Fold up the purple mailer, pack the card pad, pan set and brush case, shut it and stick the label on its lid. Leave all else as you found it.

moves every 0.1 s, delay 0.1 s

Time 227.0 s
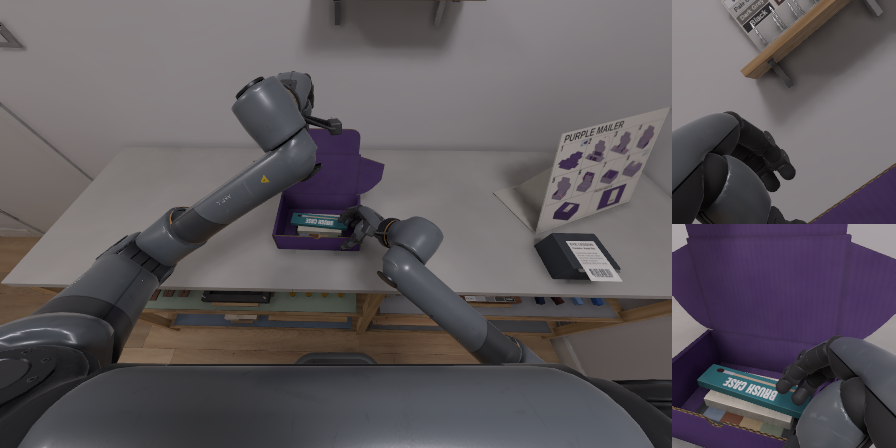C555 R506626330439579502504500600061t517508623i527585625m506586625r484587621e591614238 L483567368502585553497553415037t517480624i526427625m506427625r485426621e413590290 E500555

R488515501r500495500 L501518500
R486517501t500505500i500495500m500495500r500495500e492505502 L500521501498500500500i499506500
R486516501t500504500i500495500m500495500r500495500 L499520501t500496500i499506500m500506500r501506500
R489514500t500504500i500495500m500494500r500495500 L500518501t500496500i499506500m500506500r501506500
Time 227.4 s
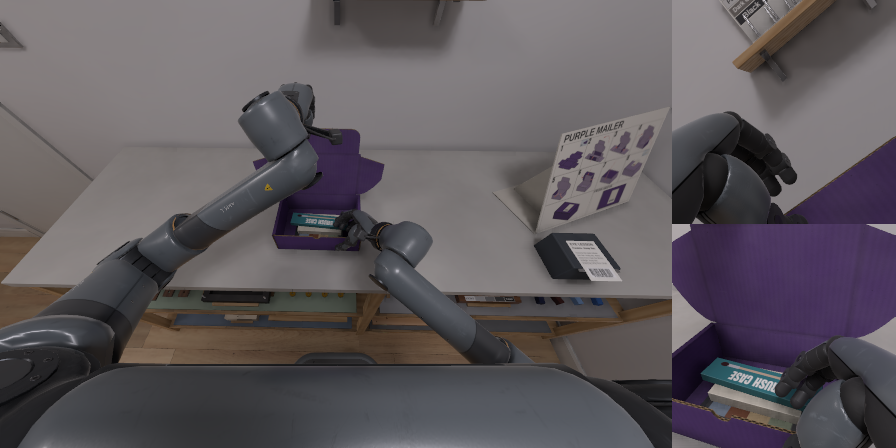C555 R502631330439579502504500600053t517512623i527581625m506581625r484582621e589615238 L484573368502586551497552414026t517475624i525432625m506432625r486432621e413593288 E500555

R492511500t500504500i500495500m500494500r500495500 L500514500i499506500m500506500r501506500
R496506500t500504500i500495500m500494500r500495500 L500508499t500496500i499507500m500506500r501506500
Rt500504500i500495500m500494500r500495500 L500503500t500496500i499507500m500506500r501506500
Rt500504500i500495500m500494500r500495500 Lt500496500i499507500m500506500r501506500
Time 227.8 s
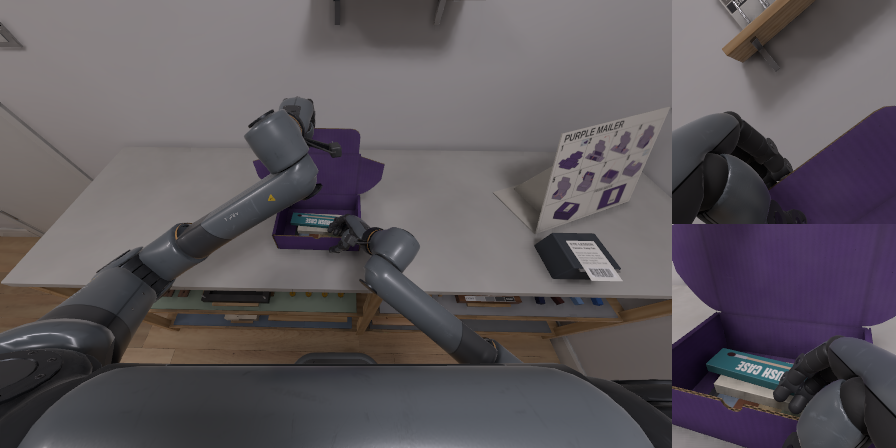C555 R498636330439579502504500600041t517517623i526574625m506574625r485576621e586617238 L484579368502586551497551414014t517470624i525440625m506440625r486440621e412595285 E500555

Rt500504500i500495500m500494500r500495500 Lt500495500i499507499m500506499r501506499
Rt500504500i500495500m500494500r500495500 Lt500495500m500506499r501506499
Rt500504500i500495500m500494500r500495500 Lt500497500i500502499
Rt500504500i500495500m500494500r500495500 Lt501487496i499508497m500503499
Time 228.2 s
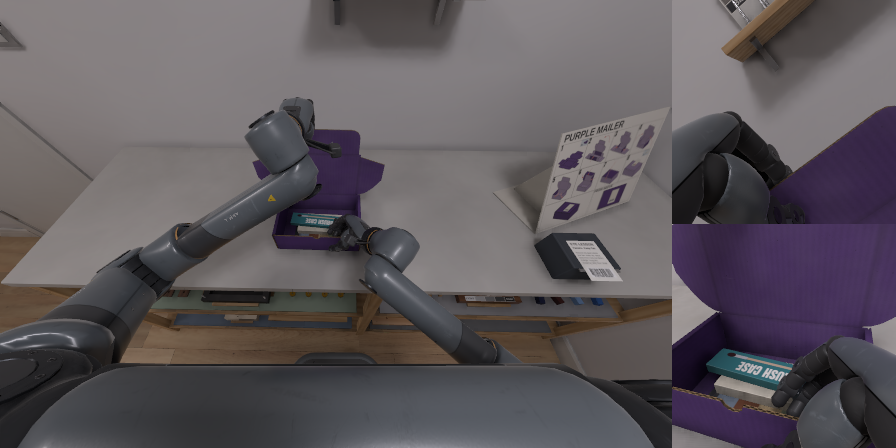C555 R498636330439579502504500600031t517521624i526569625m506567625r485570621e586617238 L484579368502586551497551414004t517467624i524446625m506446624r487446621e412595285 E500555

Rt500504500i500495500m500494500r500495500 Lt503474489i499515494m500505497r500504498
Rt500505500i500495500m500494500r500495500 Lt505464481i498520490m500508494r500505498
Rt500505500i500495500m500494500r500495500 Lt505466483m500508495r500506498
Rt500505500i500495500m500494499r500495500 Lt505466482i498520490m500509495
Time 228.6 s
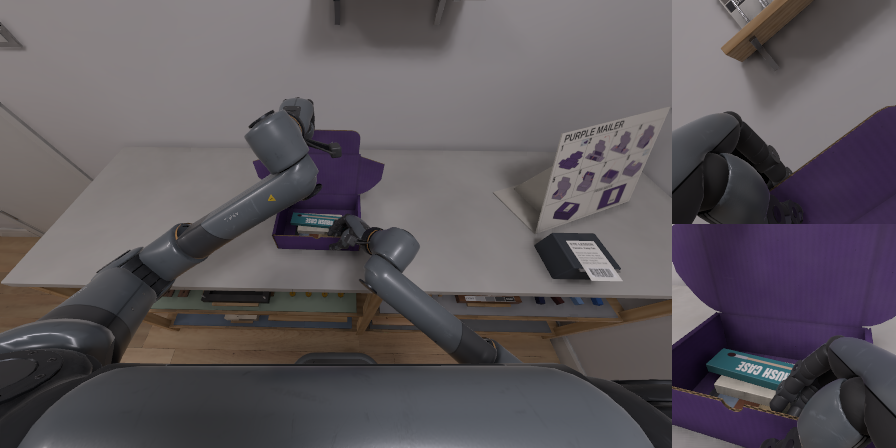C555 R498636330439579502504500600020t517525624i525563625m506560625r486564621e586617238 L484580368502586551497551414000t517464623i524449624m506448624r487447621e412595285 E500555

Rt500505500i500495500m500494499r500495500 Lt505467483
Rt500505500i500495500m500499499r500495500 Lr500506497
R499500499t500505500i499495500r500495500
Rt500505500i499495500r500495500
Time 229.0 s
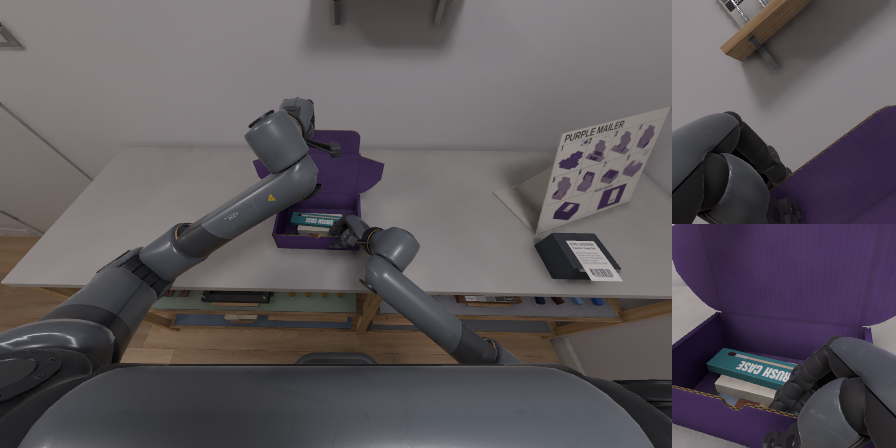C555 R498636330439579502504500600009t517531624i524557625m506556625r486558621e586617238 L484580368502586551497551414000t516463623i524449624m506449623r487447621e412595285 E500555

R500500499t500505500i500499500r500495500 L500499500502500500500
Rt500505500r500499500 L500501501508500500500
Rt500505500 L500502502515499500500
Rt500505500 L500502503518499500500
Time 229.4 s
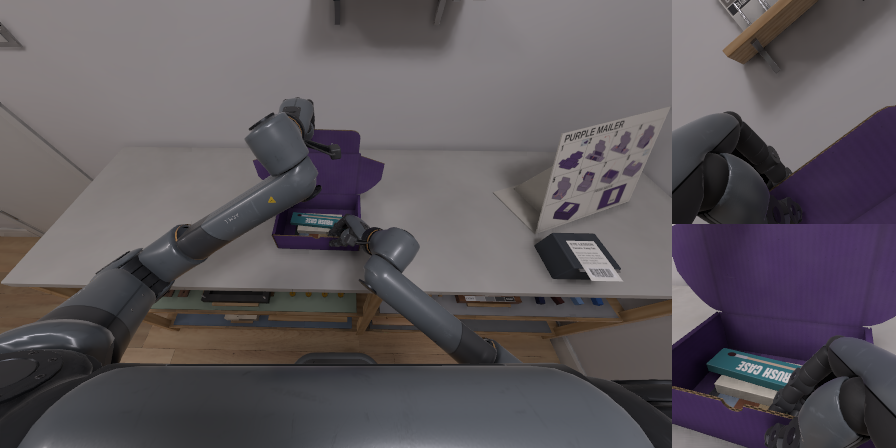C555 R498636330439579502504500600003t517537624i524555625m506556624r487554622e586617238 L484580369502584554497554416000t516464623i524449624m506449623r487447621e411596284 E500555

Rt501506498i500494498m500499499r500497499 L500503504519500500500
Rt502519492i499486494m500494497r500495498 L500504503519500499500e491507484
Rt504530484i498478490m500490495r501493497 L500505501519500499500
Rt505533482i498477489m500489495r501492497 L499507500519500500500
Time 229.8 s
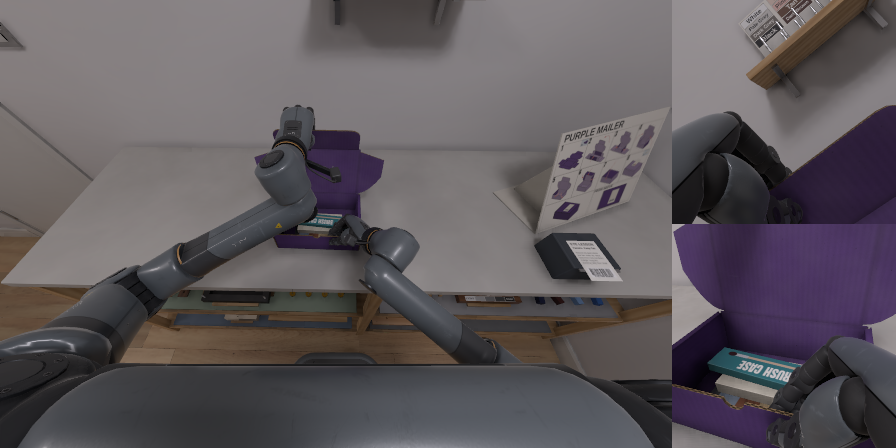C555 R498636330439579502504500600000t517541623i524555625m506556624r487555622e586617238 L484581371503565576499576435000t516464623i524449624m506449623r487447621e408600275 E500555

L499508501519500500500
L500512502519500500500
L500516502518500500500
L500519501513500500500
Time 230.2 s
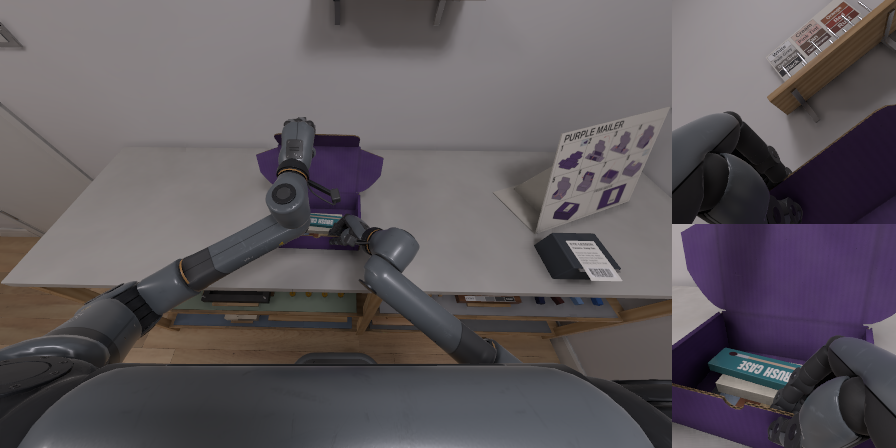C555 R498636330439579503503499600000t516541623i524554625m506555624r487555622e586617238 L484583371503546589499589454000t516464623i524449624m506449623r487447621e407603271 E500555

L500521502507500500500
L499522502
L500523501
L500523500
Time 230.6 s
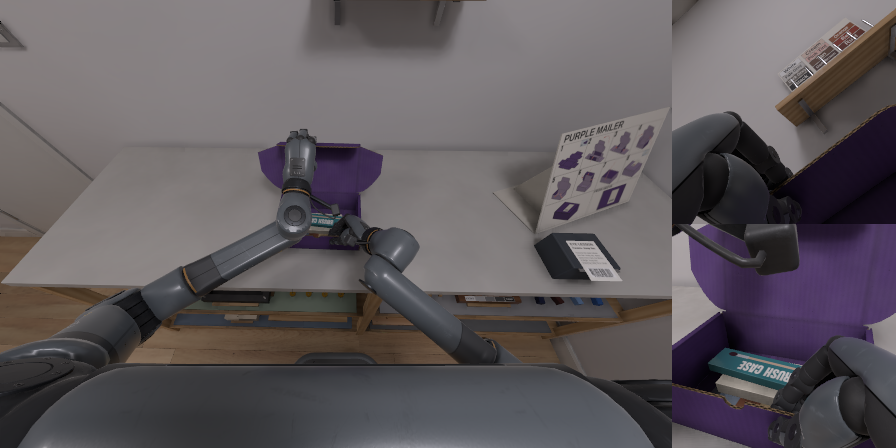C555 R498636330439579503503499600000t517541623i524554625m506555624r487555622e586617238 L484589372503534594498594466000t516462622i524450624m506449623r487448620e407604269 E500555

L500521500
L500515501t507467483i498519491m500508497r500503499
L500511501
hold
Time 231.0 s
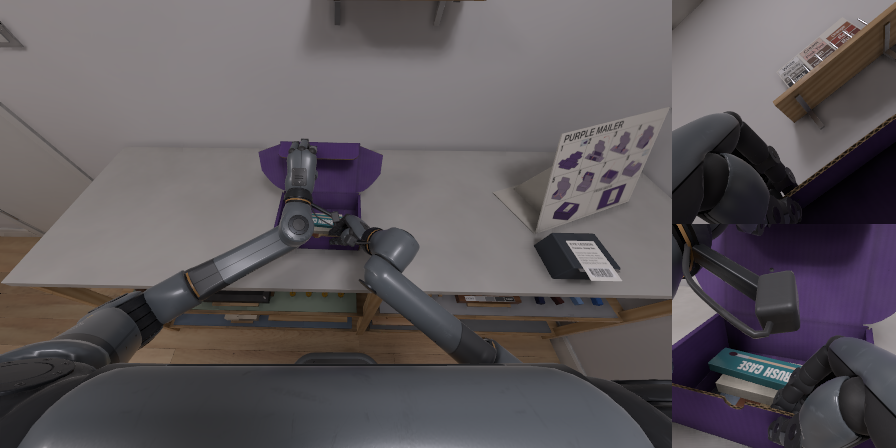C555 R498636330439579503503499600000t516541623i524554625m506555624r487555622e586617238 L484595371503532595499595468000t517463623i524448625m506448624r487449620e408605268 E500555

Li498521489m500511495r500504498
Rt504524488i499483492m500493496r500494497 Lt504475489i499516492m500508496r500503498
Rt501509497i500494498m500497499r500498499 Lt501491497i500506498m500503499r500501499
Rt500499500i500501500m500501500r500501500 Lt500501500i500499500m500499500r500499500
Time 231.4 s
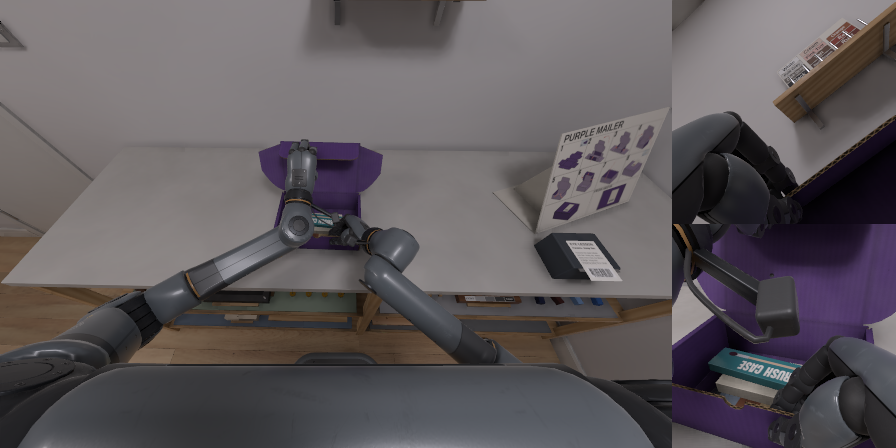C555 R498636330439579503503499600000t516541623i524554625m506555624r487555621e586617238 L484595371503532595499595468000t517463623i524448625m506448624r487449620e408605268 E500555

Rt500499500 Lt500501500i500499500m500499500r500499500
Rt500499500i500502500m500502500r500502500 Lt500501500i500499500m500498500r500498500
Rt500498500i500502500m500502500r500502500 L499503501t500502500i500499500m500498500r500498500
Rt500494500i501506500m500506500r499508500 Lt500505500i501493500m500494500r499492500
